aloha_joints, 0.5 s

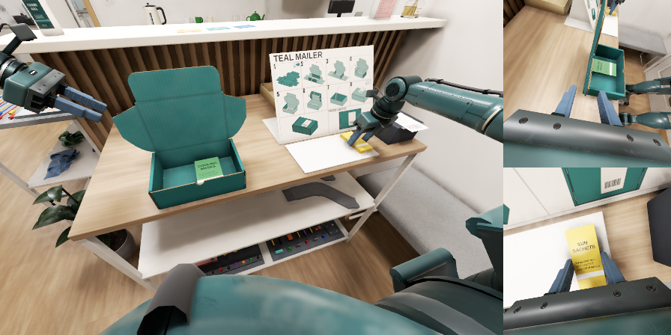R joints 90 74 -97 71 93 -69 -2, 506 -553 849, 25 0 -97, 0 -100 0, 49. L joints 91 35 -69 50 123 -91 -69, 601 191 1034, 0 -74 -67, -100 0 -1, 40. Torso joints 309. Base. Head -18 44. Camera 108 -26 1241, 68 -22 -70, -31 -95 0
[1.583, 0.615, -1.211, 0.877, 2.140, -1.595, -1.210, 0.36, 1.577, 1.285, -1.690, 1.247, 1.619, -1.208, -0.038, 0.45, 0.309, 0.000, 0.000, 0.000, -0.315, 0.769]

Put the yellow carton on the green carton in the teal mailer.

[1.584, 0.615, -1.210, 0.877, 2.140, -1.596, -1.210, 0.36, 1.724, 1.278, -1.698, 1.529, 1.549, -1.343, 0.260, 0.39, 0.308, 0.000, 0.000, 0.000, -0.314, 0.768]
